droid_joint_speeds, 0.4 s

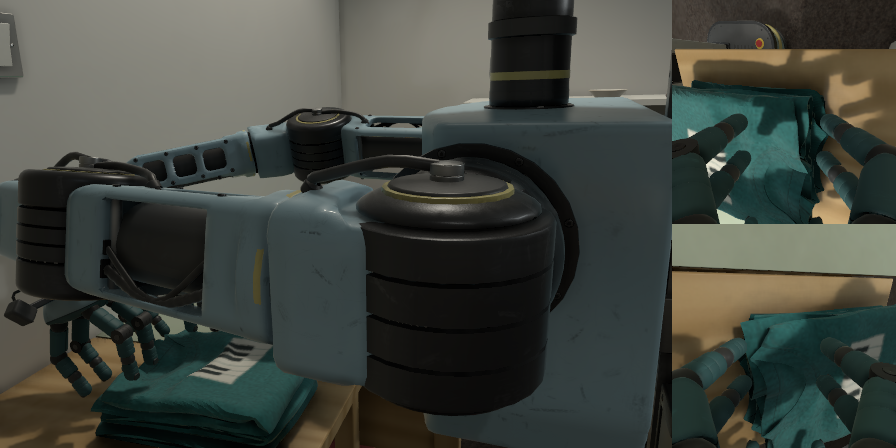R joints 94 10 -106 47 -66 102 31, 525 -116 81, -39 -3 -92, -92 -7 39, 61, tips 19 -39 131, 19 38 131, -19 38 131, -19 -38 131. L joints 91 -4 -102 35 -64 101 43, 514 15 81, -39 -3 -92, 92 7 -39, 60, tips 19 38 131, 19 -38 131, -19 -38 131, -19 38 131. Torso joints 546. Base. Camera 24 493 413, 37 -90 -25, -93 -37 -3

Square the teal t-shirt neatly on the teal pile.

[0.08, 0.12, 0.02, 0.24, -0.05, -0.13, 0.09, 0.33, 0.000, -0.014, 0.002, 0.000, 0.014, 0.000, 0.000, 0.019, -0.001, 0.000, -0.018, -0.001, 0.10, 0.14, 0.00, 0.31, -0.05, -0.14, 0.14, 0.33, 0.000, 0.020, 0.000, 0.000, -0.015, 0.001, 0.000, -0.016, 0.000, 0.000, 0.015, -0.001, 0.000, 0.000, 0.000, 0.000]
